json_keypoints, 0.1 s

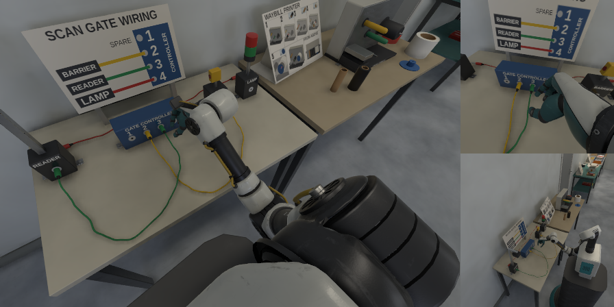R 524 -214 122, 21 47 -86, 96 -28 8, 15, tips 15 26 125, 15 69 126, 6 43 74, -10 40 66, -21 39 60. Base. Head -40 52. Camera 74 -52 612, 43 -40 -81, -64 -77 3
{"arm": {"points": [498.6, -270.2, 225.1, 507.4, -208.9, 120.8, 540.9, -218.7, 123.8], "thumb": [14.8, 25.8, 124.7], "index": [15.0, 68.7, 125.7], "middle": [6.2, 43.0, 73.6], "ring": [-9.7, 40.2, 65.9], "little": [-21.2, 39.1, 59.8]}, "base": [0.0, 0.0, 0.000], "head": [-0.696, 0.902]}

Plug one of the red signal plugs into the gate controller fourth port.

{"arm": {"points": [495.0, -262.8, 220.3, 505.6, -194.4, 120.8, 538.0, -207.1, 121.5], "thumb": [14.9, 25.8, 124.8], "index": [15.1, 68.7, 125.4], "middle": [5.8, 43.6, 73.1], "ring": [-9.8, 40.1, 66.0], "little": [-20.9, 39.1, 59.9]}, "base": [-0.1, 0.0, 0.000], "head": [-0.695, 0.902]}
